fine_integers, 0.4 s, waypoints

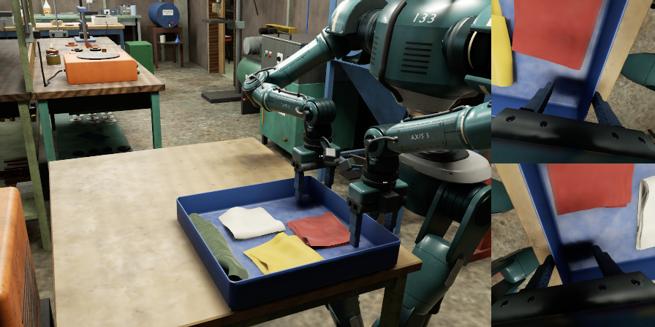R 275 -64 40, -1 0 -100, 100 -5 -1, 73. L 292 166 41, 1 1 -100, -100 8 -1, 73. Base. Camera 891 757 518, -43 -83 -37, -89 45 2
27516,-6436,3968,-22805,-21590,107,7252,29178,16635,4113,-21230,23000,0,7254,0,0,0

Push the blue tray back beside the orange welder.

27991,-6432,3953,-22808,-21587,101,7252,29641,16604,4106,-21238,23002,-130,7254,3,-3,1
